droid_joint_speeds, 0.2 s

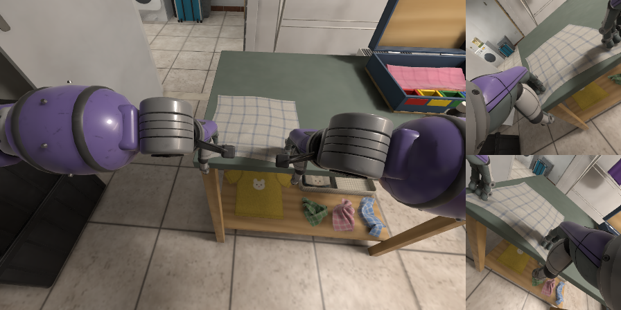R joints 98 49 -79 133 36 -87 78, 465 -108 15, 0 -1 -100, 100 6 0, 57, tips 15 11 125, 21 83 125, 4 83 125, -13 83 122. L joints 105 45 -86 130 37 -86 82, 474 90 15, 0 0 -100, -100 5 0, 58, tips 15 -11 125, 21 -83 125, 4 -84 125, -13 -84 122. Torso joints 322. Base. Head 5 52. Camera 189 7 395, 61 5 -79, 9 -100 0

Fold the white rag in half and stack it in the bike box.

[-0.02, 0.02, -0.01, 0.05, -0.03, -0.02, 0.03, 0.40, 0.000, 0.000, 0.000, 0.000, 0.000, 0.000, 0.000, 0.007, 0.005, 0.000, 0.000, 0.000, -0.02, 0.02, 0.00, 0.08, -0.02, -0.05, 0.04, 0.41, 0.000, 0.000, 0.000, 0.000, 0.000, 0.000, 0.000, 0.000, 0.000, 0.000, 0.000, 0.000, 0.000, 0.000, 0.000, 0.00, 0.00, 0.00]
